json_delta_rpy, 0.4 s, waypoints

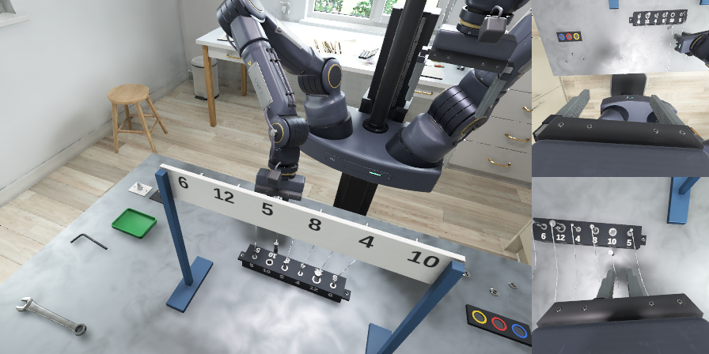R 515 -117 898, 33 7 -94, 28 -96 2, 22. L 352 134 1217, 0 0 -100, 0 -100 0, 110. Camera 959 78 1466, -67 -34 -66, -48 88 4

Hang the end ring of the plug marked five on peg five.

{"right": {"position": {"x": -46.3, "y": -71.8, "z": -13.8}, "rotation": {"roll": -4.3, "pitch": 14.3, "yaw": 23.7}}, "left": {"position": {"x": 0.2, "y": -0.2, "z": 0.0}, "rotation": {"roll": 0.0, "pitch": -0.1, "yaw": 0.0}}}
